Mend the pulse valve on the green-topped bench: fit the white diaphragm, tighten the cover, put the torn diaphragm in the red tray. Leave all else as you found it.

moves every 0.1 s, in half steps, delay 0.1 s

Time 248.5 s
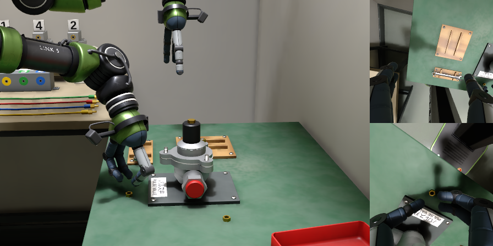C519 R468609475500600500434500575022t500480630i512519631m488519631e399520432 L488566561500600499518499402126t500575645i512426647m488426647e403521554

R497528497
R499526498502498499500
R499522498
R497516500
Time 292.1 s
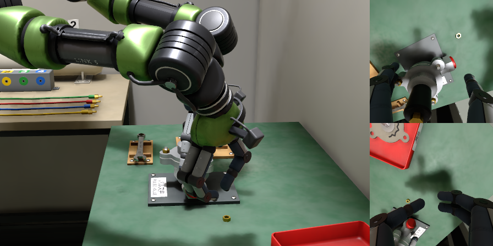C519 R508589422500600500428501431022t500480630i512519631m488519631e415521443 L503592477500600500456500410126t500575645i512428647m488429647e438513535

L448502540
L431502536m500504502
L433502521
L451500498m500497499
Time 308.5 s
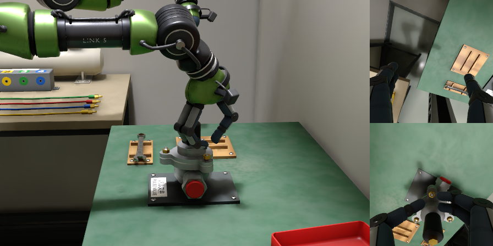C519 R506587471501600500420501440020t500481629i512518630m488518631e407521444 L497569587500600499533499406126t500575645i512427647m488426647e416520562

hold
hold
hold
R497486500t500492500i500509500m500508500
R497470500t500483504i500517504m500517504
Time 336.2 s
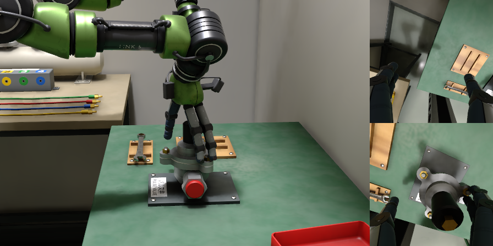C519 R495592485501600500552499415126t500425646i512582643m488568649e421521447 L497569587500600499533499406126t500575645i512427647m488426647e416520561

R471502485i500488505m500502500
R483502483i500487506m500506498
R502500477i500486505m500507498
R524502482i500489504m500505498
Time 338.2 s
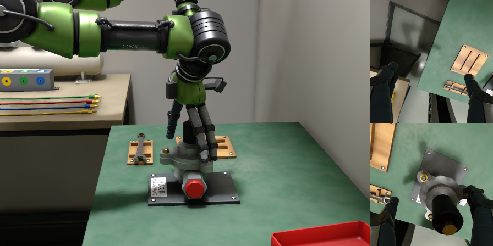C519 R496592486502600500552499415126t500425646i512578645m488575646e423521448 L496568587500600499533499406126t500575645i512427647m488426647e416520561

R474504485i500496502
R471504485i500492503m500493502
R471502485i500488505m500502499
R481500482i500487506m500507498
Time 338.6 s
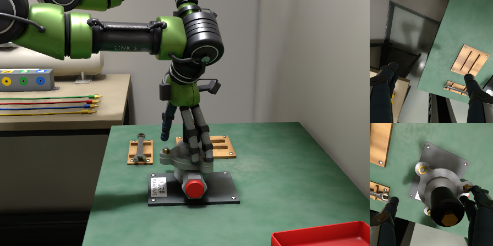C519 R493593484501600500552499414126t500425646i512581643m488566649e419521446 L497569587500600499533499405126t500575645i512427647m488426647e416520561

R500500476i500486505m500508497
R524502482i500489504
R544502499
R558500521
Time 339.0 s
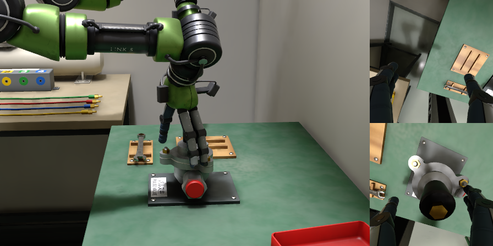C519 R495593481500600500551500414126t500425646i512572647m488573647e421521447 L497568587500600499533499405126t500575645i512427647m488426647e416520562

R565498539i500495502
R548498543i500496502
R520496541i500503499
R494496529i500506498
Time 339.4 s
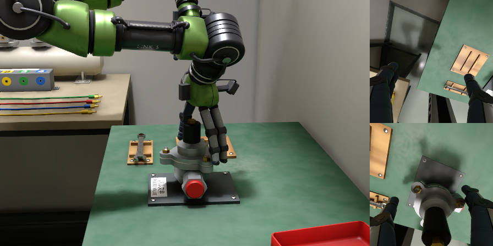C519 R504593488500600500551500414126t500425646i512568649m488574646e431519450 L497569587500600499533499406126t500575645i512427647m488426647e416520561

R481498511
R476500497
R475500490i500502499
R475502487m500496502
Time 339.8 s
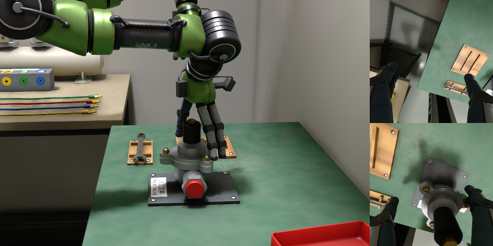C519 R501592489501600500552499415126t500425646i512573647m488578645e428520450 L497569587500600499533499406126t500575645i512427647m488426647e416520561

R473502484m500495503
R470502484m500492504
R471502485m500488505
R473502487m500486506
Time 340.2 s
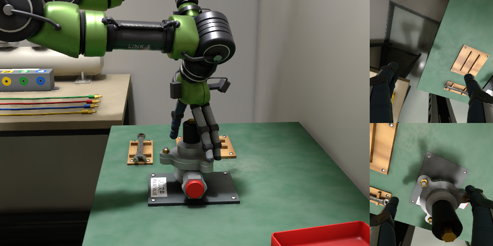C519 R498593487501600500552500415126t500425646i512574646m488581644e424520448 L497569587500600499533499405126t500575645i512427647m488426647e416520561

R474502488m500485506
R475504487i500498501m500488504
R473504487m500490503
R471504485i500492503
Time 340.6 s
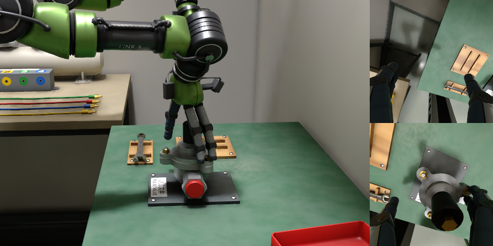C519 R495592485501600500552499415126t500425646i512582643m488568649e421521447 L497569587500600499533499406126t500575645i512427647m488426647e416520561

R473502487i500489505m500502499
R483500483i500487506m500507498
R502500477i500487506
R513500475i500489504m500505498
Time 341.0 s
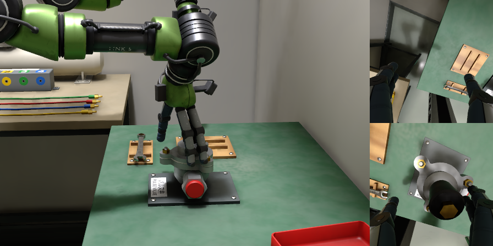C519 R492593482501600500551500414126t500425646i512574647m488571648e418521446 L496568587500600499533499406126t500575645i512427647m488426647e416520561

R513502481
hold
Ri500498500
Ri500500499m500501500
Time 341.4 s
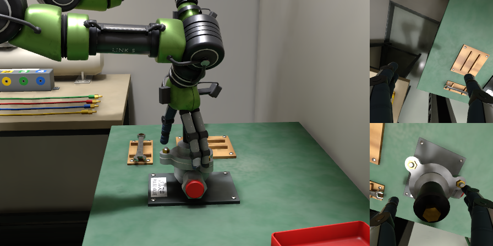C519 R494593480500600500551500414126t500425646i512568649m488573647e419521446 L497569587500600499533499405126t500575645i512427647m488426647e416520562

Ri500502499
R501498502i500503499
R520498511i500504499
R540498521i500504499
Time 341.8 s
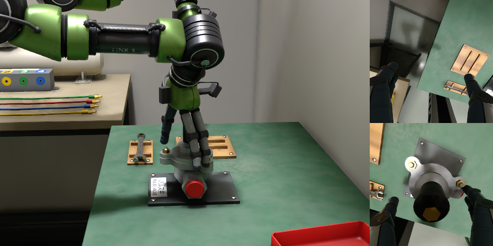C519 R494593480500600500551500414126t500425646i512571647m488574647e420521446 L497568587500600499533499406126t500575645i512427647m488426647e416520561

R556498534i500503499
R557498541i500502500
R534498542
R506498537
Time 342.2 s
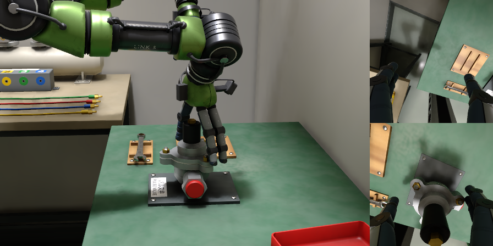C519 R504593487500600500551500414126t500425646i512575647m488574647e430519450 L497569587500600499533499406126t500575645i512427647m488426647e416520562

R486500520
R479498503i500499500
R475500493m500497501
R474500488
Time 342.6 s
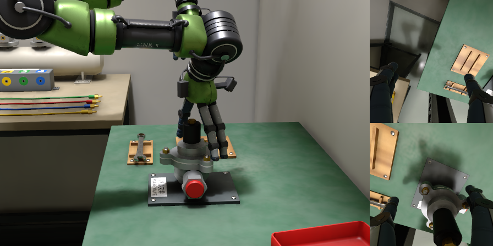C519 R501592489501600500551500414126t500425646i512574647m488578645e429520450 L497569587500600499533499406126t500575645i512427647m488426647e416520561

R475502487m500494502
R471502485m500493503
R470502484m500490504
R470502487m500487506
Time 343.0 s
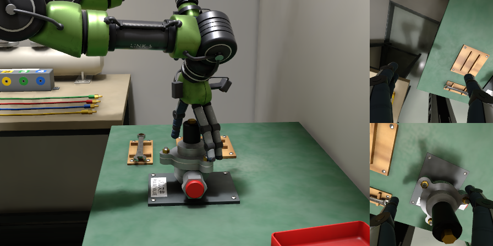C519 R498593487501600500552499415126t500425646i512574647m488582643e425520448 L497569587500600499533499405126t500575645i512427647m488426647e416520561

R473502487m500485506
R474502488m500486506
R475504487m500489504
R471504485i500495502
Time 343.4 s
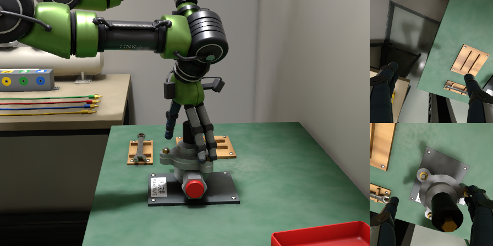C519 R495592485501600500552499415126t500425646i512581644m488571648e422521447 L497569587500600499533499406126t500575645i512427647m488426647e416520561

R470504484i500491504
R473502484i500488505m500504498
R490502479i500487506m500507498
R512500477i500488504m500508497
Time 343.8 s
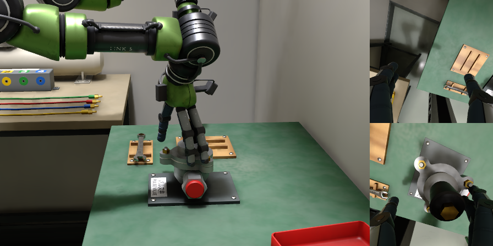C519 R492593482501600500551500414126t500425646i512576646m488569648e418521446 L496568587500600499533499405126t500575645i512427647m488426647e416520561

R535502488i500491503
R552500508
R563498530
R558498542i500496502
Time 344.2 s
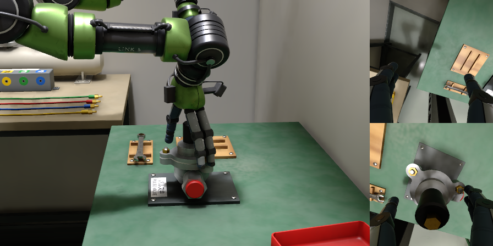C519 R499593483500600500551500414126t500425646i512570648m488574647e425520448 L497569587500600499533499406126t500575645i512427647m488426647e416520562

R535498544i500499501
R506498537i500505499
R486498520i500505498
R477498504i500504498
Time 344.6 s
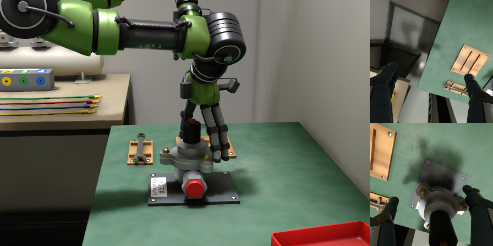C519 R503593489500600500551500414126t500425646i512572648m488577645e430519450 L497569587500600499533499406126t500575645i512427647m488426647e416520561

R475498493
R475500487m500495502
R474502485
R471504485i500501500m500493503
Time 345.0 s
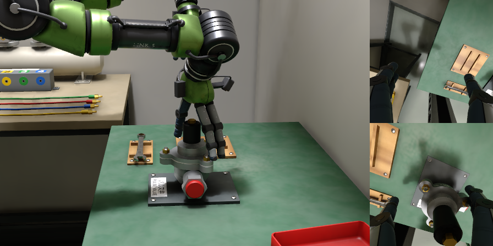C519 R500592488501600500553500415126t500425646i512573647m488581644e427520449 L497569587500600499533499406126t500575645i512427647m488426647e416520561

R468502485m500490505
R473502487m500487506
R474500488m500485506
R475502487m500486506
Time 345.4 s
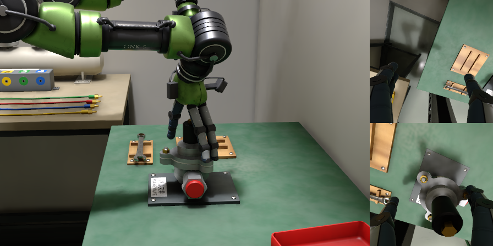C519 R496592486501600500552499415126t500425646i512576646m488576646e423521448 L496568587500600499533499406126t500575645i512427647m488426647e416520561

R475504487i500497501m500489504
R471504485i500494502m500491503
R471504485i500490504
R474502485i500488505m500505498
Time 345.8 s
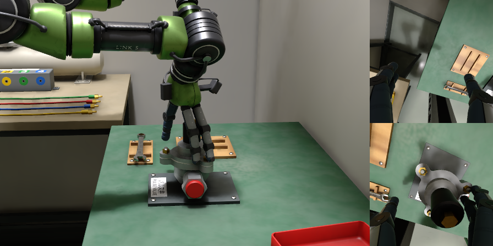C519 R493593484501600500552499414126t500425646i512582643m488565650e419521447 L497569587500600499533499405126t500575645i512427647m488426647e416520561

R490500479i500486505m500508497
R512500477i500488505m500508497
R535502488i500491503
R552500508i500494502
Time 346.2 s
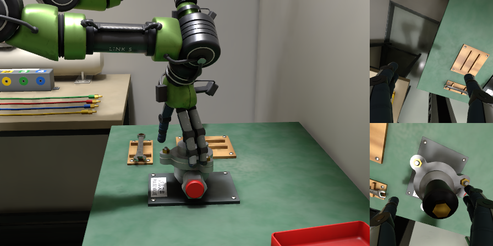C519 R494593481500600500551500414126t500425646i512571648m488573647e420521446 L496568587500600499533499406126t500575645i512427647m488426647e416520562

R563498530i500496502
R558498542i500496502
R534498542i500500501
R506498537i500504498
